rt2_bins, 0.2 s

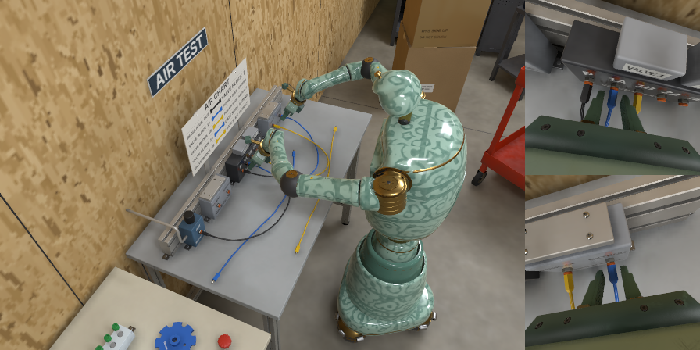R 621 -361 64, 50 -4 -86, -8 -100 0, 29. L 648 -8 64, 53 -5 -85, -7 -100 1, 29. Base. Camera 75 1181 1358, 28 -63 -72, -93 -35 -6

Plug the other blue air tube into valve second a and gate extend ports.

0 124 130 139 128 128 128 187 125 133 139 128 128 128 187 128 128 128
